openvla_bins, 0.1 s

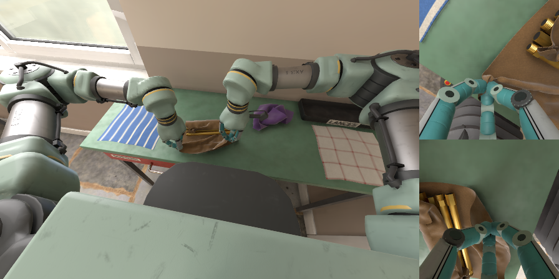R 80 -11 534, 0 56 83, -53 70 -47, 0, tips 0 -3 146, 3 6 148, -9 5 151. L -122 21 547, 3 56 83, 47 -74 48, 0, tips 0 3 148, 9 -6 147, -4 -5 149. Base. Head 10 56. Camera 1247, 0 -56 -83

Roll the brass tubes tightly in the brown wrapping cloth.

131 125 126 128 125 124 95 128 128 128 128 128 128 128 128 128 129 123 126 128 127 127 93 128 128 128 128 128 128 128 128 128 128 128 128 128 128
